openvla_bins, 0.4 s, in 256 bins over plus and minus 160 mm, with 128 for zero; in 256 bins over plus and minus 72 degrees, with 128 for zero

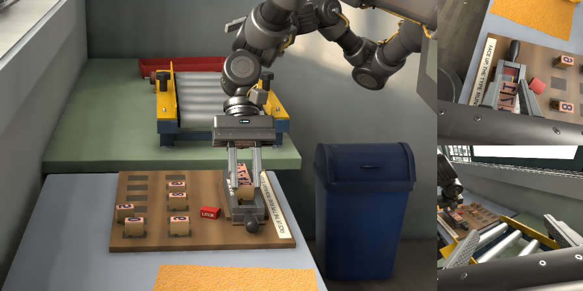R 69 -258 1616, -71 34 -62, -69 -51 51, 110. L 48 66 1196, 3 95 -31, -100 1 -9, 29. Base. Camera 512, 2 -94 -33

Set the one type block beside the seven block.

128 128 128 128 128 128 255 128 132 131 128 128 128 45 128 128 128
